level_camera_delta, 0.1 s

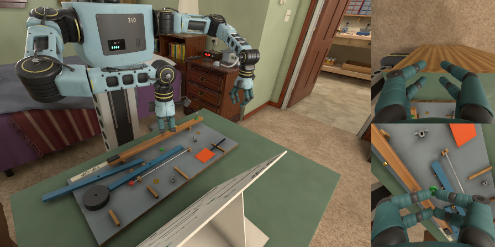R -62 398 560, 1 100 -1, 23 -1 -97, 5, tips 19 -11 108, 19 11 108, -19 7 107, -19 -7 107. L 284 406 841, 0 100 0, 69 0 -72, 26, tips 18 21 131, 19 -21 131, -19 -20 131, -19 21 131. Base. Camera 1274, 2 54 84, 100 -3 0

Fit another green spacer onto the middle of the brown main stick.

R464498531501500502495t500502499i500497498m500498499r500502499 L500500500500500500501t500500500i500500500m500500500r500500500 B500500500
